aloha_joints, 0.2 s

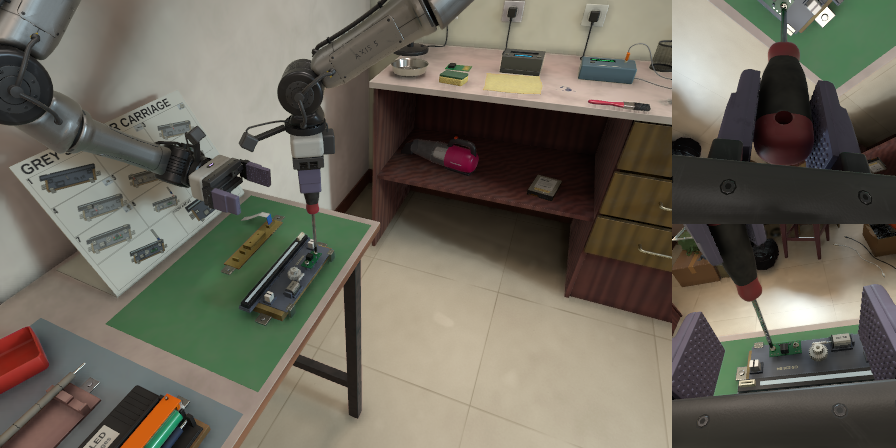R joints 17 51 -117 101 -99 -79 -49, 165 -211 190, 85 51 -9, 51 -86 0, 94. L joints 72 -14 -131 98 64 -58 -172, 234 -117 210, 0 0 -100, -88 47 0, 32. Torso joints 657. Base. Camera 847 -447 621, -68 42 -60, 55 83 -4
[1.251, -0.251, -2.288, 1.706, 1.116, -1.020, -3.007, 0.34, 0.289, 0.887, -2.040, 1.764, -1.728, -1.378, -0.856, 1.00, 0.657, 0.000, 0.000, 0.000]

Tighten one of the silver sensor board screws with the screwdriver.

[1.207, -0.212, -2.227, 1.716, 1.084, -1.093, -2.850, 0.00, 0.288, 0.885, -2.040, 1.760, -1.728, -1.379, -0.854, 1.00, 0.658, 0.000, 0.000, 0.000]
